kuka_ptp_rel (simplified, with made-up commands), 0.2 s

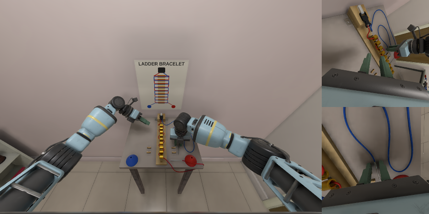R joints 71 21 -75 78 59 -86 61, 501 -108 14, 1 0 -100, -10 -99 0, 22. L joints 66 19 -41 62 84 -79 -18, 583 89 119, 0 -71 -70, -65 -53 54, 25. Torso joints 488. Base. Head 0 40. Camera 137 0 621, 77 0 -64, 0 -100 0

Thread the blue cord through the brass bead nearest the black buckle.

R: PTP_REL {A1 -0.24, A2 -0.17, A3 -0.09, A4 -0.41, A5 -0.20, A6 0.34, A7 -0.14}
L: PTP_REL {A1 0.03, A2 -0.03, A3 0.00, A4 -0.11, A5 0.01, A6 0.00, A7 -0.06}
